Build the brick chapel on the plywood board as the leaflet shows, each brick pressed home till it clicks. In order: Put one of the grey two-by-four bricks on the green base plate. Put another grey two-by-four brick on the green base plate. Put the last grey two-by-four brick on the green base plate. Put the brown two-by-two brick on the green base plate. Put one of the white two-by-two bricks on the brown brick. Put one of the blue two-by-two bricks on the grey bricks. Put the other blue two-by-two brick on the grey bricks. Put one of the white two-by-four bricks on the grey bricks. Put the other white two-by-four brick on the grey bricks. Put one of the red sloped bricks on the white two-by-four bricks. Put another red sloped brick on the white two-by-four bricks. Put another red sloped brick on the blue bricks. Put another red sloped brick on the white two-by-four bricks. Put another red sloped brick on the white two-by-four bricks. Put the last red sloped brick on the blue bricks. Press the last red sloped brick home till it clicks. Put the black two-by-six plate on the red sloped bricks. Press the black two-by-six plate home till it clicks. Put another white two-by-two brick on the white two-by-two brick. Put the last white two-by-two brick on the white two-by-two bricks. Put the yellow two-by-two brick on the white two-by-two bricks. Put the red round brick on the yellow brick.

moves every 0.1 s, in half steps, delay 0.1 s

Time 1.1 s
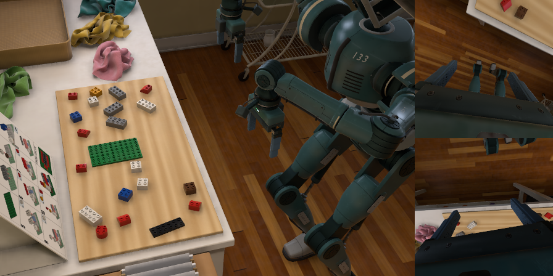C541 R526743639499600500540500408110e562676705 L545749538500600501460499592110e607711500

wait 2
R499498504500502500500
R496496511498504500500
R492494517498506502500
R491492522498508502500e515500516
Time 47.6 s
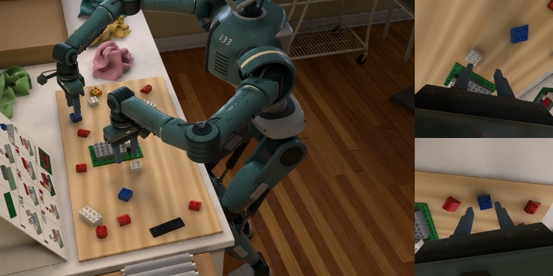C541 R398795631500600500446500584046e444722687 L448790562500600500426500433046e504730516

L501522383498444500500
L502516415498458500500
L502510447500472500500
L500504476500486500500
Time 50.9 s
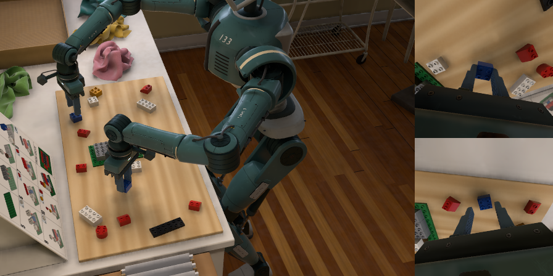C541 R398795631500600500446500584046e444722687 L448794543500600500454500411030e515732510

L460478609500560500500
L459482617500564500500
L460488613500564500500
L463490605500562500500
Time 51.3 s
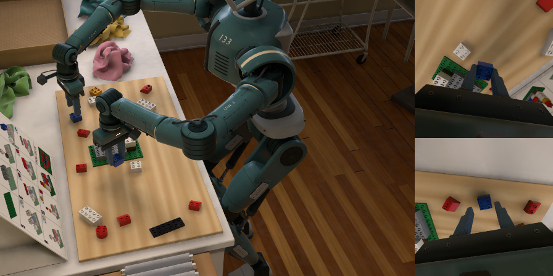C541 R398795631500600500446500584046e444722687 L441789562500600500426500433030e499729520

L473494577502548502500
L483496547502530502500
L493500519
L497500505500504500500
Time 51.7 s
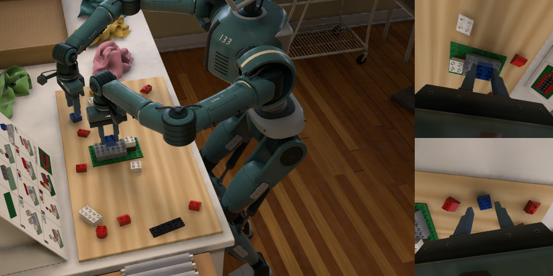C541 R398795631500600500446500584046e444722687 L434787582500600500405500468030e489729531

L500500500
hold
hold
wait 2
L500502498
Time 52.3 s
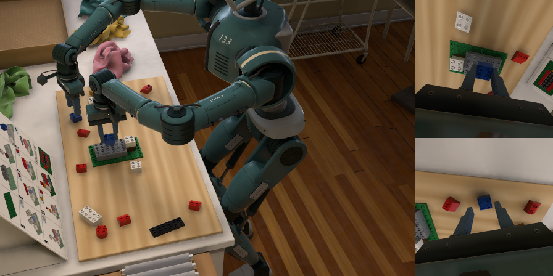C541 R398795631500600500446500584046e444722687 L434787583500600500404500471030e488729532

hold
hold
hold
L502512502
L502526502
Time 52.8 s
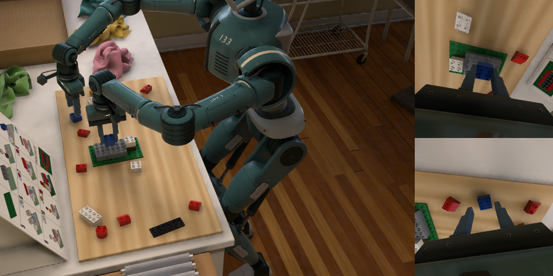C541 R398795631500600500446500584046e444722687 L434787583500600500404500471030e488729532

L502534502
L500532502
L500524500
L500518500
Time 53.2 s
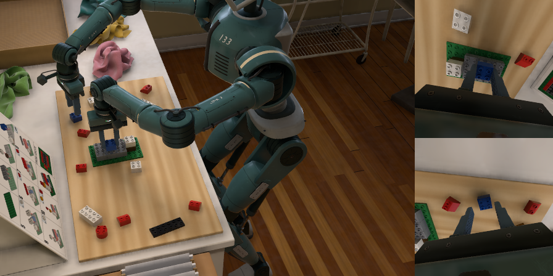C541 R398795631500600500446500584046e444722687 L434793583500600500404500471030e488732532

L498510498
hold
L497502496
L501502496
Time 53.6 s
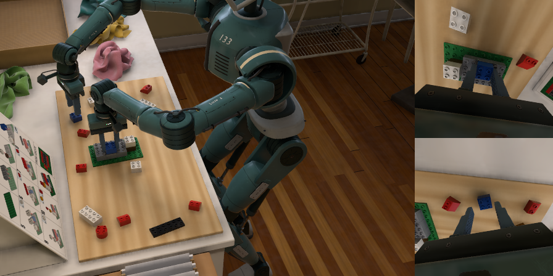C541 R398795631500600500446500584046e444722687 L434796583500600500404500471030e488734532

L504502497
L506502499
L505502503
L501502506
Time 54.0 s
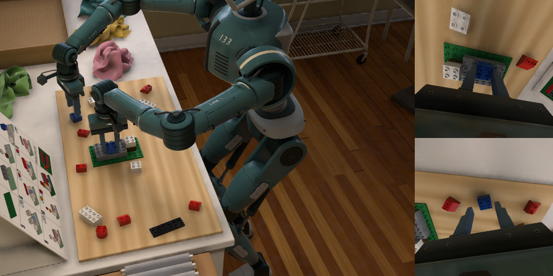C541 R398795631500600500446500584046e444722687 L434796583500600500404500471030e489734532

L499502506
L495504505
L496512503
L500520500
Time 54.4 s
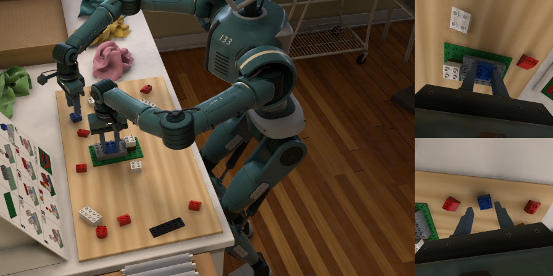C541 R398795631499600500446500584046e444722687 L434796583500600500404500471030e488734533

L500526498
L500526500
hold
hold
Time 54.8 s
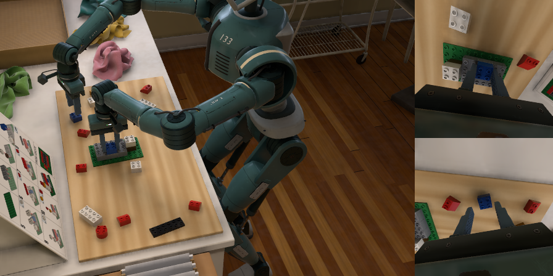C541 R398795631499600500446500584046e444722687 L434796583500600500404500471030e488734532

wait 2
R498516502 L500514500
R499530504 L500504498
R499540504 L500500500
R498536502
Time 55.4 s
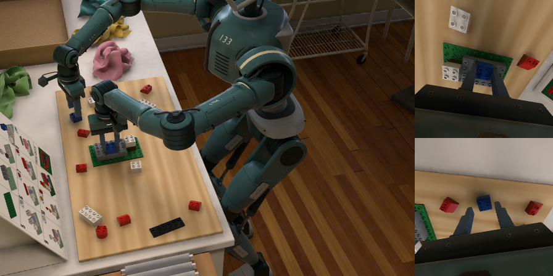C541 R398798631500600500446500584046e444724687 L434796583500600500404500471030e488734532

R500528500
R502518500
R500508500
hold
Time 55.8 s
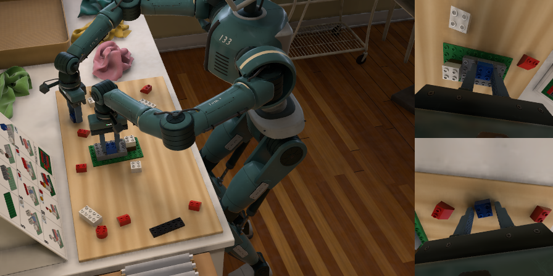C541 R398804632500600500446500584046e444727687 L434796583500600500404500471030e488734532

hold
R500500500500500500472 L500500500500500500513
hold
hold
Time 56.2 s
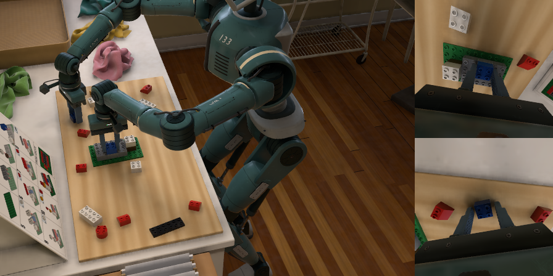C541 R398805632500600500446500584044e444727687 L434796583500600500404500471035e488734532

hold
hold
hold
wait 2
R500486500 L500484498
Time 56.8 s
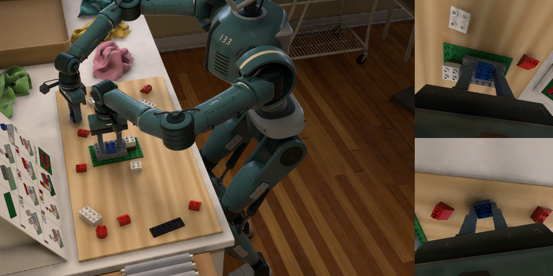C541 R398805632500600500446500584031e444727687 L434796583500600500404500471043e488734532

R502470500 L499468494500502500530
R507454493500494500500 L496462476500510500500
R515450482500486498500 L493468453500520500500
R534458457502466498500 L489482415500536500500
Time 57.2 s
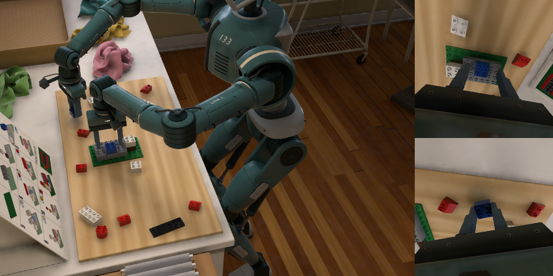C541 R399799631499600500444500583031e444724688 L434791581500600500403500474057e489731531

R555472435502444500500 L485494387500550498500
R565480422500428500500 L483502371500558498500
R569482419500422500500 L483506369500560500500
R571486419500422498500 L485512371500560500500
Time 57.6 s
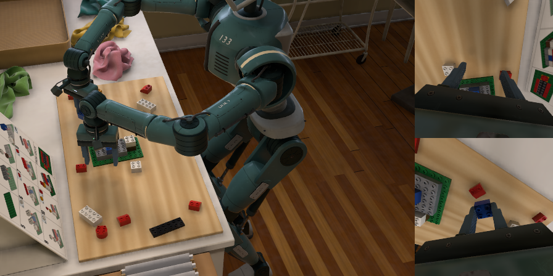C541 R409792618500600500417500556031e445720682 L431789559500600500400500508073e496730523

R570488415500420498500 L485514369500560500500
R567494419500422498500 L483518375498558500500
R560496428498428500500e516496441 L486520389498556500500
R545498447498446500500e514496457 L490516419498544500500e498502502
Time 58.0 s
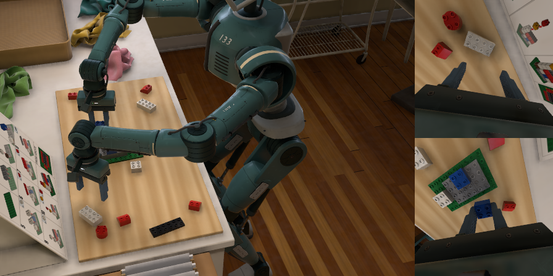C541 R426789598500600501400500494031e447720670 L427792528500600500416500554073e501732519

R529500465500466500500 L494510448500528500500
R514500484500484498500 L494504477498514500500
hold
hold
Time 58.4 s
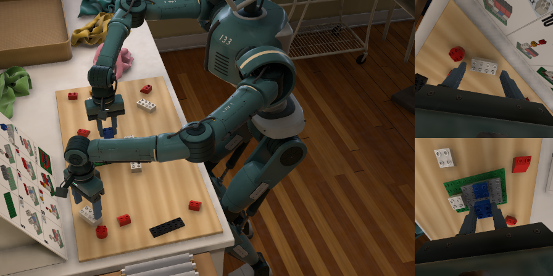C541 R431789591500600500404500471031e449720663 L426794518500600500427500568073e501732519

hold
hold
hold
R498510502
R497518505500502500500
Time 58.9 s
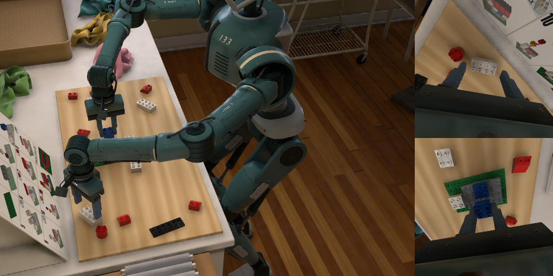C541 R431789592500600500404500471031e449720663 L426794518500600500427500568073e500732519

R496528503
R498532500
R502530498
R502524498
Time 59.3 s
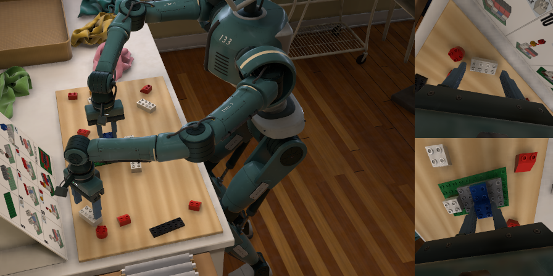C541 R431795592501600500404501472031e449723663 L426794518500600500427500568073e500732519

R500514500
R498504502
R496500501
R496500499
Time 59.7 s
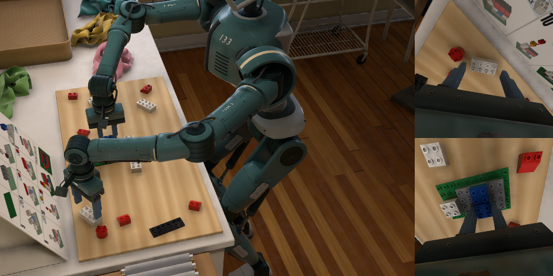C541 R431797592500600500404500472031e449724662 L426794518500600500427500568073e500732519

R499500494
R503500493
R506502497
R508502501
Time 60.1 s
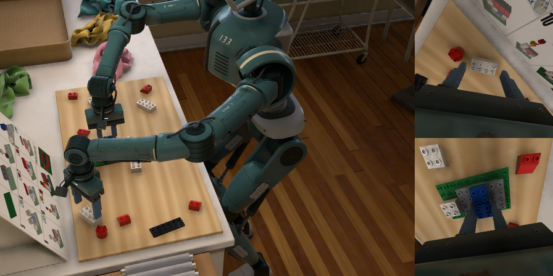C541 R430797591500600500404500472031e450725661 L426794518500600500427500568073e500732519

R507500503
R503502506
R498510502
R496520501
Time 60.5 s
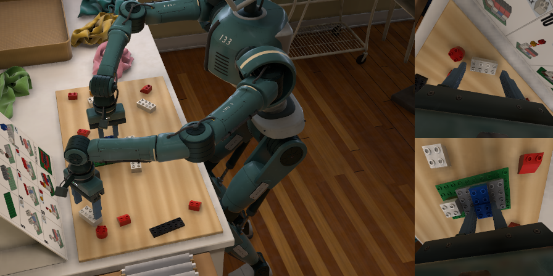C541 R431797592500600500404500472031e449724662 L426794518500600500427500568073e500732519

R496524501
R496524501
hold
hold
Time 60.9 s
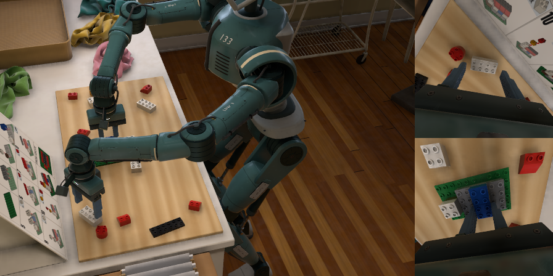C541 R431798592500600500404500472031e449725662 L426794518500600499427500568073e500732519

hold
R496512501
R496502501500500500513
R496500501
hold
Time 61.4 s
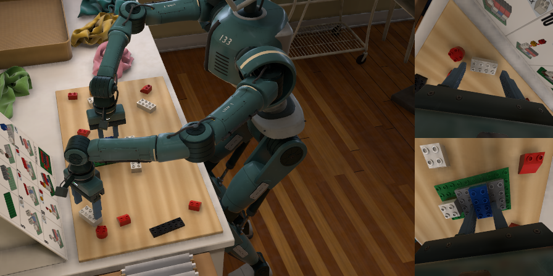C541 R431798592500600500404500472032e449725662 L426794518500600500427500568073e500732519

R500498500
R500496500
R498484500
R501470504500500500534
